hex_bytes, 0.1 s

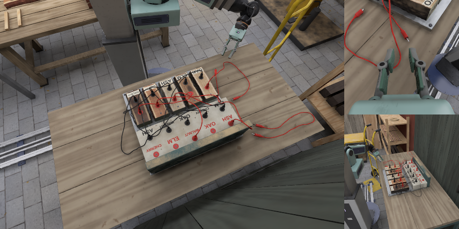R 285 724 675, -42 58 -70, -86 0 52, 29. Base. Camera 1606, -1 91 41, 100 1 0

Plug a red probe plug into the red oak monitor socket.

8277CE80A7B980F82DB16800800800
